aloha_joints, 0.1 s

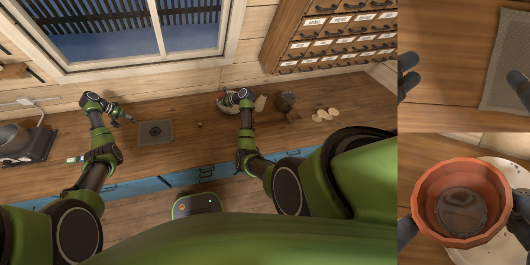R joints 16 21 88 41 -88 45, 721 -307 133, 74 -6 -67, 19 -94 30, 57, tips 0 -38 145, 12 37 147, -12 34 147. L joints 20 42 56 40 -109 79, 668 364 92, 0 0 -100, 0 -100 0, 90, tips 0 54 146, 12 -53 147, -12 -53 147. Torso joints 683. Camera 102 -13 812, 49 -10 -86, -19 -98 0
[0.352, 0.727, 0.976, 0.693, -1.895, 1.379, 0.72, 0.000, 0.054, 0.146, 0.012, -0.053, 0.147, -0.012, -0.053, 0.147, 0.281, 0.364, 1.540, 0.721, -1.539, 0.791, 0.45, 0.000, -0.038, 0.145, 0.012, 0.037, 0.147, -0.012, 0.034, 0.147, 0.683]

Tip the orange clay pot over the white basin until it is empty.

[0.352, 0.726, 0.977, 0.693, -1.896, 1.380, 0.71, 0.000, 0.054, 0.145, 0.012, -0.053, 0.146, -0.012, -0.053, 0.147, 0.365, 0.434, 1.460, 0.662, -1.593, 0.708, 0.33, 0.000, -0.015, 0.140, 0.012, 0.019, 0.144, -0.012, 0.016, 0.143, 0.683]
